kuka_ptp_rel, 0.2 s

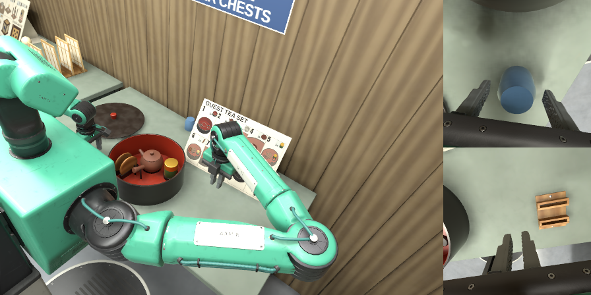R joints 109 63 -99 128 -78 91 -115, 439 -269 228, 0 1 -100, 0 -100 -1, 15. L joints 83 74 -106 140 72 -78 -12, 352 305 45, -1 1 -100, -98 -18 1, 80. Torso joints 623. Base. Camera -119 -559 929, 67 35 -66, 57 -81 15

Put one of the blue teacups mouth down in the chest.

L: PTP_REL {A1 -0.43, A2 -0.25, A3 -0.18, A4 -0.23, A5 -0.51, A6 0.32, A7 0.15}
